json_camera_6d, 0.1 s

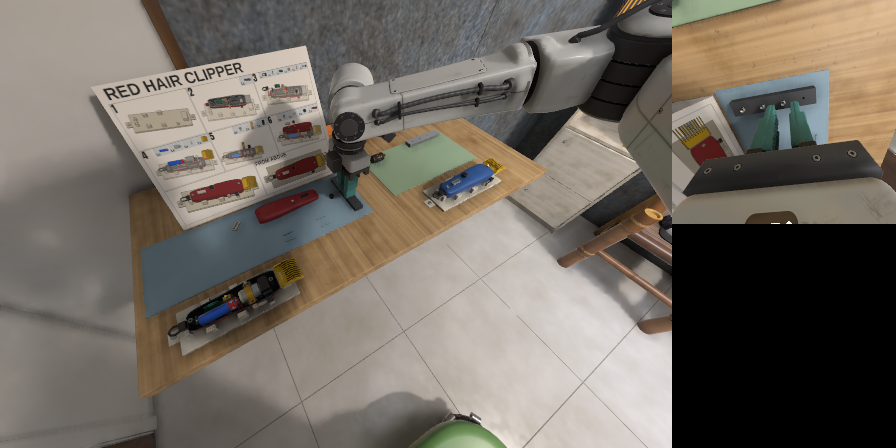R 27 -89 566, 0 58 81, 50 71 -51, 20. Base. Head -28 54. Camera 1301, 0 -58 -81
{"arm": {"position": [0.027, -0.089, 0.566], "rotation": [0.869, -0.403, 0.289, 0.496, 0.705, -0.507], "gripper": 0.020}, "base": [0.000, 0.000, 0.000], "head": [-0.488, 0.950]}

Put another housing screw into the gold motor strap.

{"arm": {"position": [0.027, -0.086, 0.571], "rotation": [0.869, -0.403, 0.289, 0.496, 0.705, -0.507], "gripper": 0.020}, "base": [0.000, 0.000, 0.000], "head": [-0.488, 0.950]}
